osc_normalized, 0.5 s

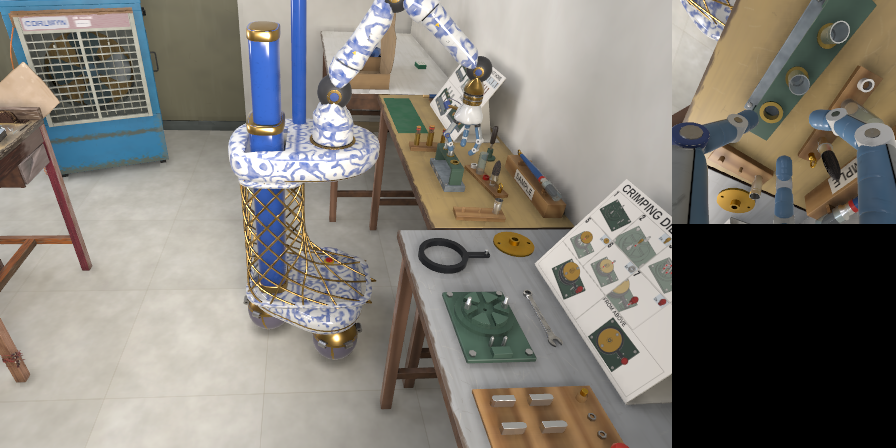R 480 -106 938, -1 0 -100, 99 13 -1, 57, tips 0 -36 146, 31 18 146, -31 18 147. Base. Camera -8 -1471 1572, 5 82 -57, 100 -4 4

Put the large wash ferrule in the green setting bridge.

[0.264, -0.691, -0.092, 0.003, -0.006, 0.360, 0.20, 0.000, 0.000, 0.000, 0.000, 0.000, 0.000, 0.000, 0.000, 0.000, 0.000, 0.000, 0.000]
